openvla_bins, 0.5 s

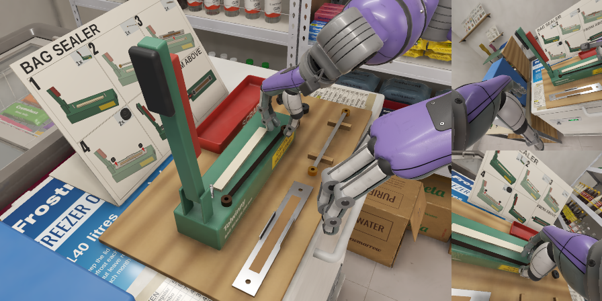R 101 -45 733, 6 75 66, -68 -45 58, 19, tips 15 30 124, 24 64 126, 6 64 125, -10 40 66. L 156 50 360, 6 75 66, 99 5 -14, 96, tips 15 12 123, 21 -106 124, 4 -106 125, -13 -107 122. Camera 556, -6 -75 -66

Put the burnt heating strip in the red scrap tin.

98 158 95 125 93 98 51 128 128 128 128 128 128 128 128 128 128 128 128 128 128 128 128 128 128 255 128 128 128 128 128 128 128 128 128 128 128 128
